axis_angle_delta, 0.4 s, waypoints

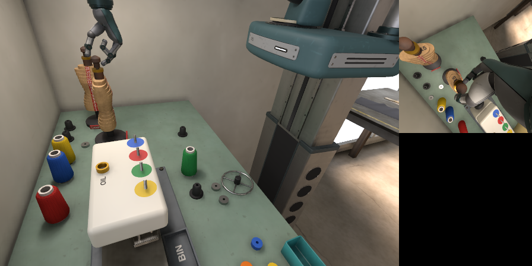R 579 -200 311, 57 19 -80, -76 -26 -60, 20, tips 16 23 124, 15 71 125, 7 43 65. Base. Camera 465 510 478, -27 -79 -54, -96 28 7

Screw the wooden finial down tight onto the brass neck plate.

position: 0.2 -0.3 0.0; rotation: 0.00 0.00 1.00 52.2; gripper: 2.2; thumb: -0.1 -0.2 0.0; index: 0.0 0.1 0.0; middle: -0.1 0.0 0.8
base: 0.0 0.0 0.0
